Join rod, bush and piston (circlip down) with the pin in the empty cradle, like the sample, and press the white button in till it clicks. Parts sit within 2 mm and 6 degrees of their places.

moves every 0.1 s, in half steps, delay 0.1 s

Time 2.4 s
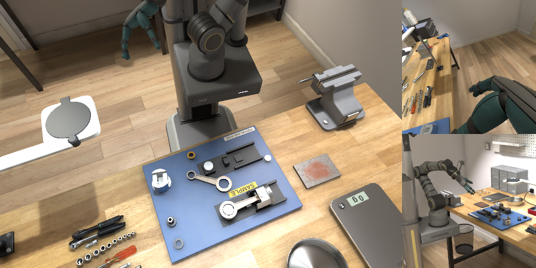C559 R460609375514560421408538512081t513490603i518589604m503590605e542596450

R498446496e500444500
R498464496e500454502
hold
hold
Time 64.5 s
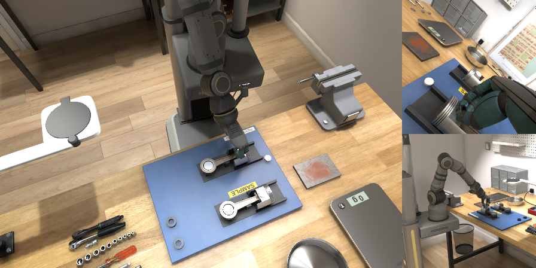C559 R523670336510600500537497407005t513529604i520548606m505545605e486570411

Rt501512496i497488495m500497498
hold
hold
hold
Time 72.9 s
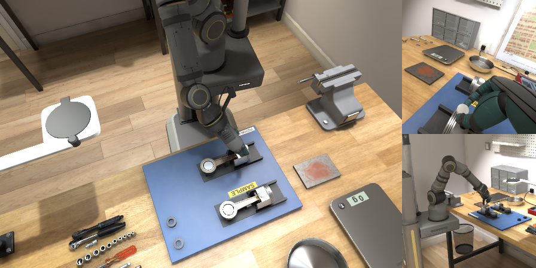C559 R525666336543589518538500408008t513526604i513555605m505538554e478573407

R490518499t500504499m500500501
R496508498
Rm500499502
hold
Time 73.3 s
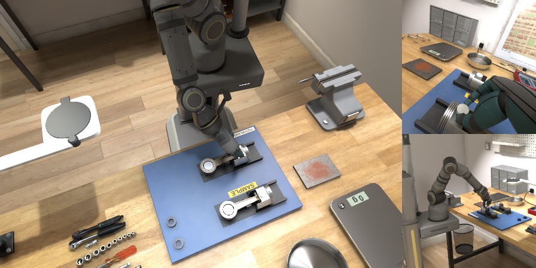C559 R523669336543589517537500407008t513526604i513555605m505538555e475575406

hold
R500502500
R498506500
R498510500
R500510500
R502510502
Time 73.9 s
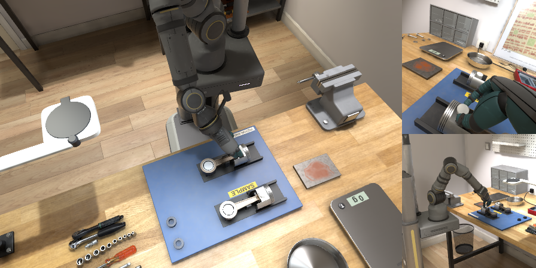C559 R522670336543589517537500407008t513526604i513555605m506537556e475576406

hold
hold
Rt501506499i501494499
Rm500500499
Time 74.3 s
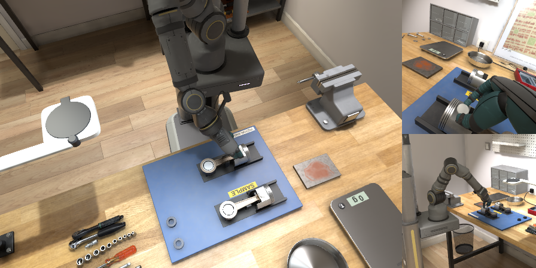C559 R523671336543589517537500407008t513526604i513555605m506537556e474576405

Rt500508498i501492498m500501499
Rt500507498i501493498m500500499
Rt500503499i500497499
Rt500499500i500501500m500499501
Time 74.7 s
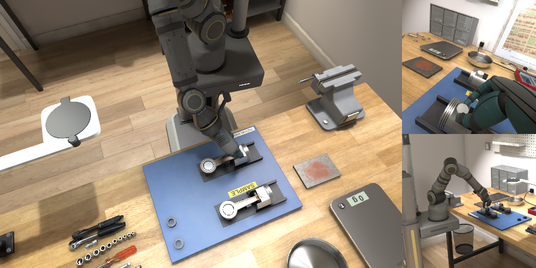C559 R523671336543589517537500407007t513526604i513555605m506537555e474576405

Rt500498500i500501500m500500501
Rt500498500i500502500
Rt499497500i500502500
Rt499495500i500504500
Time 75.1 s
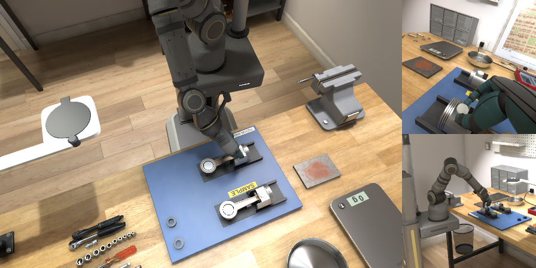C559 R523671336543589517537500407009t514525604i513557605m506537556e474576405

Rt499495500i500505500
Rt499495500i500503500
Ri500499500
Rt499496500i500498500
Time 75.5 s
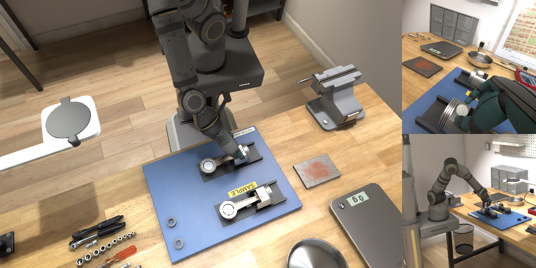C559 R523671336543589517537500407015t513521604i513561605m506537556e474576405

R498488500t500496501
R498472500m500500501
R500470500t500499500m500500503
Rt500501500i500501500m500500505
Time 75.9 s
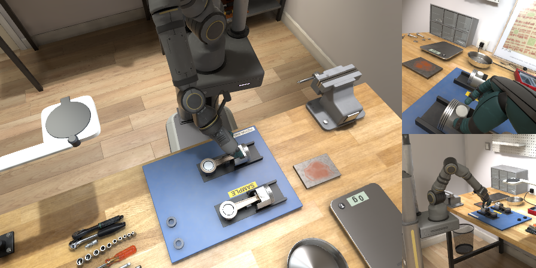C559 R523669336543589517537500407018t513517605i513559605m506537556e475575406

hold
R500498498m500500503
hold
Rm500500501
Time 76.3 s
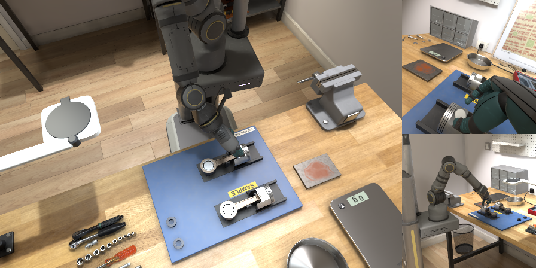C559 R523667336543589517537500407018t513518605i513560605m506537561e477574407

Rt500505500i500497500m500500501
Rt500506500i500496500
Rt500506500
Rt500505500i500496500
Rt500504500i500496500
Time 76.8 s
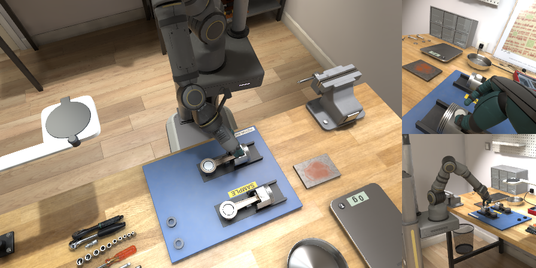C559 R523667336543589517537500407010t513524605i513557605m506537562e477574407

Rt500505500i500496500
Rt500505500i500496500
Rt499505500i500496500
Rt499505500i500496500
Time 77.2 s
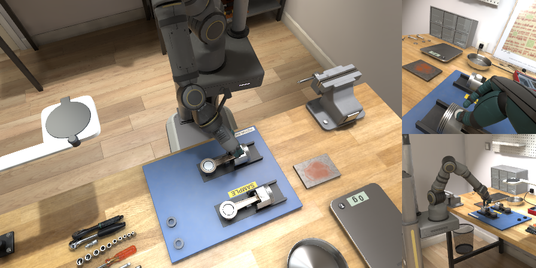C559 R523667336543589517537500407002t513530605i513552605m506537562e477574407

Rt499505500i500495500
Rt500505499i500495500
Rt500504500i500495500
Ri501495500
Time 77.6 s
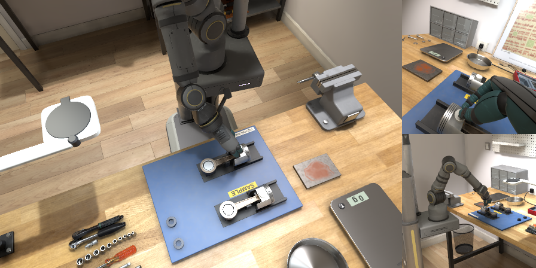C559 R523667336543589517537500407000t512535605i513547606m506537562e477574407

R502504496t501505498i501495498
R502508496t501513495i502488495m500500498
R502510496t501509497i501492497m500500497
R500508496t501505499i501495499
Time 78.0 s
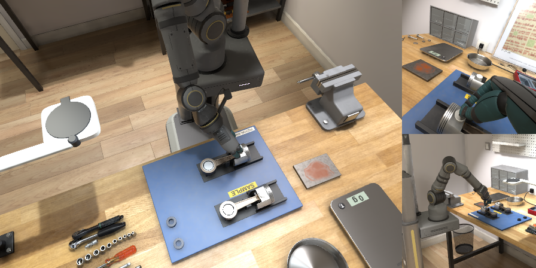C559 R523668336543589517537500407000t512537604i514544605m506537561e476574407

R500508498t501504499i501496499m500500497
R500508498t501504498
R500510500t501504498
R500512500500500502500t501509496i502490496
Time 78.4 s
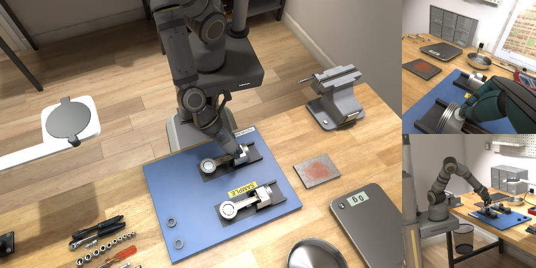C559 R523669336543589517537500407000t513536605i514545606m506537558e475575406

R500512500t502517492i503483492m500500499
R500514500t502520491i504480490m500500498
R500514498i503480490m500500497
R500516498t502520491
Rm500500498
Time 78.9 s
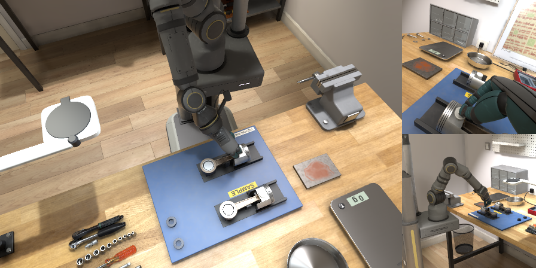C559 R523669336543589517537500407000t514537604i514544605m506537556e475575405

Rm500501498
Rt501520491
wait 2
R502488498t501518492i503482491
R502460498t499503498i500496498m500499503
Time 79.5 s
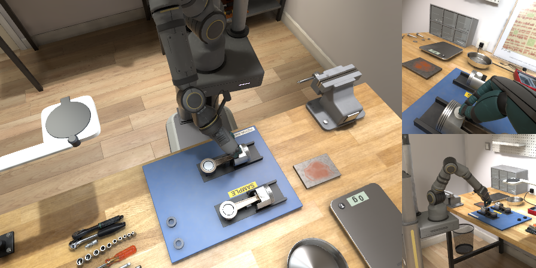C559 R522669336543589517537500407000t514538604i514544605m506538553e475575405

R500430498t499481501i499516501m500498506
R494410499t500471500i499526500m500499508
R487400495
R479398492
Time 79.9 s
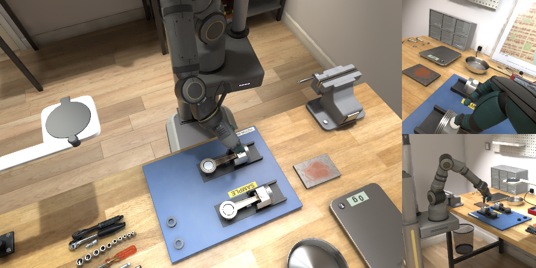C559 R522659335542589517537500407019t513518605i513562606m506536560e482571411

R475398491m500500502
R473404489
R477418490
R481434492
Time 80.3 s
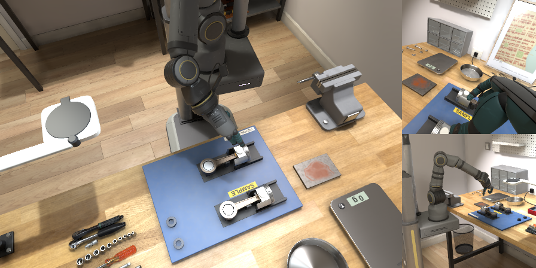C559 R518642334542589517537500407032t513508604i513570605m506536563e493567418

R487458495
hold
hold
hold
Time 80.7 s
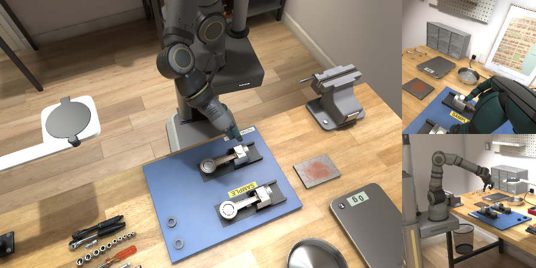C559 R516636333542589517537500407033t513508604i513570605m506536563e496566420

hold
hold
hold
hold
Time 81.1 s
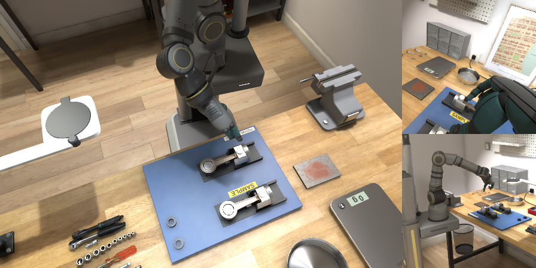C559 R516635333542589517537500407033t513508604i513570605m506536563e496566420

hold
hold
hold
hold
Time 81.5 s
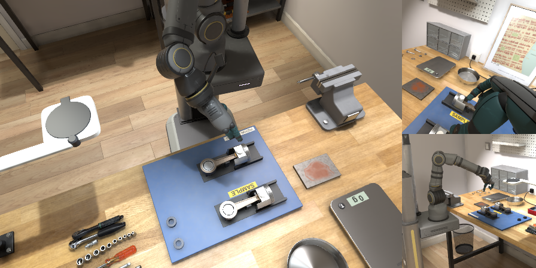C559 R516635333542589517537500407033t513508604i513570605m506536563e496566420

done
